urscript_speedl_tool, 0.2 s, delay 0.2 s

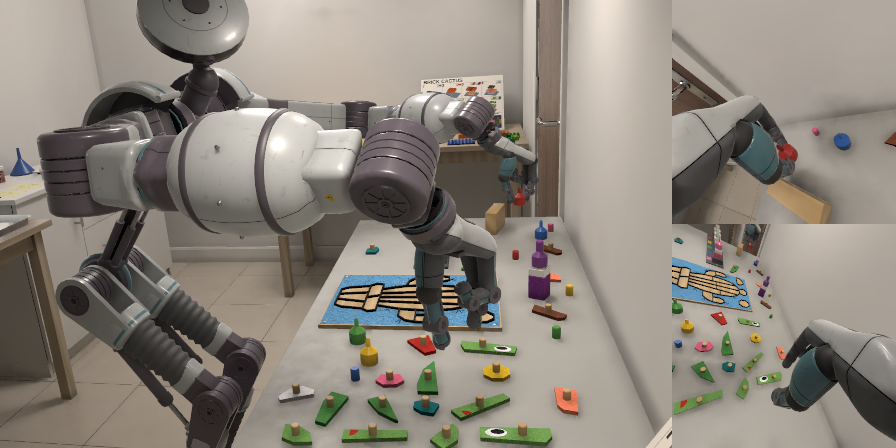R 124 363 731, 0 100 0, 76 -1 64, 25, tips 21 26 154, 23 89 155, 9 54 93. L 456 465 1676, 1 100 0, -96 1 -29, 11, tips 22 -36 153, 23 -79 154, 9 -54 80. Base. Camera 557, -2 29 96, 100 8 0

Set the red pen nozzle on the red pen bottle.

speedl(in_tool([0.000, 0.000, 0.000, 0.00, 0.00, 0.00]), a=5) # right
rq_move(201) # right
set_thumb([0.000, 0.000, 0.000]) # right
set_index([0.000, 0.000, 0.000]) # right
set_middle([0.000, 0.000, 0.000]) # right
speedl(in_tool([-0.138, 0.172, -0.058, -0.01, 0.01, -0.14]), a=5) # left
rq_move(255) # left
set_thumb([0.004, -0.031, -0.015]) # left
set_index([0.005, 0.029, -0.013]) # left
set_middle([0.000, -0.006, -0.002]) # left
set_base([0.000, 0.000, 0.00])
